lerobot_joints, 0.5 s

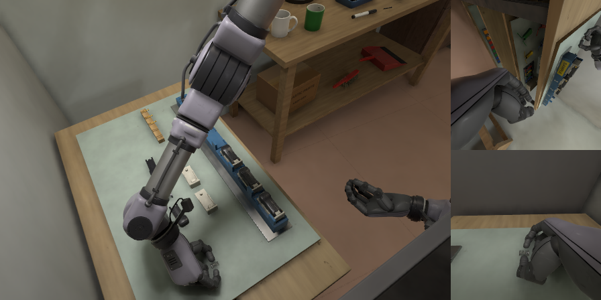R joints 11 29 40 87 -66 -62, 349 -390 10, -24 50 -83, 93 37 -4, 8, tips 17 30 108, 22 62 110, 5 44 74, -11 40 66, -27 37 59. L joints -6 -9 45 63 -86 21, 100 -61 41, -45 -80 40, -11 50 86, 10, tips 15 -34 124, 22 -59 125, 5 -59 125, -12 -60 122, -31 -61 110. Torso joints 661. Base. Camera 536 -296 707, -60 -14 -78, -17 98 -5
{"right_j1.pos": 11.2, "right_j2.pos": 29.2, "right_j3.pos": 40.1, "right_j4.pos": 86.9, "right_j5.pos": -65.7, "right_j6.pos": -62.1, "right_grip.pos": 8, "right_thumb_x.pos": 17.4, "right_thumb_y.pos": 30.1, "right_thumb_z.pos": 108.1, "right_index_x.pos": 22.3, "right_index_y.pos": 62.3, "right_index_z.pos": 109.6, "right_middle_x.pos": 5.0, "right_middle_y.pos": 43.5, "right_middle_z.pos": 74.3, "right_ring_x.pos": -11.3, "right_ring_y.pos": 40.1, "right_ring_z.pos": 65.9, "right_little_x.pos": -27.0, "right_little_y.pos": 37.2, "right_little_z.pos": 58.7, "left_j1.pos": -6.1, "left_j2.pos": -9.2, "left_j3.pos": 45.4, "left_j4.pos": 62.9, "left_j5.pos": -86.0, "left_j6.pos": 21.0, "left_grip.pos": 10, "left_thumb_x.pos": 15.3, "left_thumb_y.pos": -34.5, "left_thumb_z.pos": 124.4, "left_index_x.pos": 21.5, "left_index_y.pos": -59.2, "left_index_z.pos": 125.4, "left_middle_x.pos": 5.0, "left_middle_y.pos": -59.2, "left_middle_z.pos": 125.3, "left_ring_x.pos": -11.9, "left_ring_y.pos": -59.8, "left_ring_z.pos": 121.8, "left_little_x.pos": -31.0, "left_little_y.pos": -61.0, "left_little_z.pos": 109.6, "t1.pos": 661.4, "forward.pos": 0.0, "left.pos": 0.0, "turn_left.pos": 0.0}

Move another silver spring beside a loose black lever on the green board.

{"right_j1.pos": 13.6, "right_j2.pos": 29.0, "right_j3.pos": 35.5, "right_j4.pos": 86.7, "right_j5.pos": -67.0, "right_j6.pos": -63.5, "right_grip.pos": 0, "right_thumb_x.pos": 15.3, "right_thumb_y.pos": 35.1, "right_thumb_z.pos": 108.1, "right_index_x.pos": 21.3, "right_index_y.pos": 52.7, "right_index_z.pos": 109.7, "right_middle_x.pos": 5.0, "right_middle_y.pos": 43.7, "right_middle_z.pos": 74.9, "right_ring_x.pos": -11.3, "right_ring_y.pos": 40.2, "right_ring_z.pos": 66.9, "right_little_x.pos": -27.1, "right_little_y.pos": 37.9, "right_little_z.pos": 60.0, "left_j1.pos": -6.5, "left_j2.pos": -9.3, "left_j3.pos": 46.3, "left_j4.pos": 62.8, "left_j5.pos": -86.2, "left_j6.pos": 21.5, "left_grip.pos": 10, "left_thumb_x.pos": 15.4, "left_thumb_y.pos": -34.5, "left_thumb_z.pos": 124.4, "left_index_x.pos": 21.5, "left_index_y.pos": -59.2, "left_index_z.pos": 124.7, "left_middle_x.pos": 5.0, "left_middle_y.pos": -58.6, "left_middle_z.pos": 124.6, "left_ring_x.pos": -12.4, "left_ring_y.pos": -59.8, "left_ring_z.pos": 121.9, "left_little_x.pos": -31.1, "left_little_y.pos": -61.5, "left_little_z.pos": 109.5, "t1.pos": 660.2, "forward.pos": 0.0, "left.pos": 0.2, "turn_left.pos": 0.0}
